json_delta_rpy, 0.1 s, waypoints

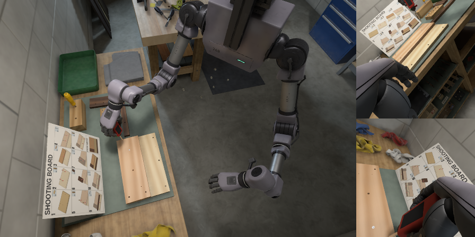R 573 -304 232, 0 1 -100, 100 4 0, 36, tips 9 21 123, 23 70 125, 5 73 126, -13 74 122, -32 67 110. L 488 250 162, 0 0 -100, -47 88 0, 88, tips 15 5 124, 25 -98 126, 5 -98 125, -15 -99 122, -38 -94 107. Base. Camera 781 165 1109, -43 -25 -87, -54 84 2

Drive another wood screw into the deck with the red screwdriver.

{"right": {"position": {"x": -18.7, "y": -74.2, "z": -5.4}, "rotation": {"roll": -0.4, "pitch": -0.4, "yaw": -0.2}, "grip": 0.22, "thumb": {"thumb_x": 5.9, "thumb_y": 36.0, "thumb_z": -12.0}, "index": {"index_x": -1.8, "index_y": -19.1, "index_z": -5.8}, "middle": {"middle_x": 0.0, "middle_y": -13.1, "middle_z": -3.9}, "ring": {"ring_x": -0.1, "ring_y": -4.8, "ring_z": -1.1}, "little": {"little_x": -0.4, "little_y": 0.4, "little_z": 0.0}}, "left": {"position": {"x": 0.1, "y": -0.3, "z": -0.5}, "rotation": {"roll": 0.2, "pitch": 0.1, "yaw": -0.3}, "grip": 0.91, "thumb": {"thumb_x": 0.7, "thumb_y": -1.6, "thumb_z": 0.4}, "index": {"index_x": -0.4, "index_y": 0.5, "index_z": 0.0}, "middle": {"middle_x": 0.0, "middle_y": -0.4, "middle_z": 1.2}, "ring": {"ring_x": 0.4, "ring_y": 0.3, "ring_z": 0.0}, "little": {"little_x": -0.7, "little_y": -2.7, "little_z": -1.4}}, "base": {"forward": 0.0, "left": -0.1, "turn_left": 0.0}}
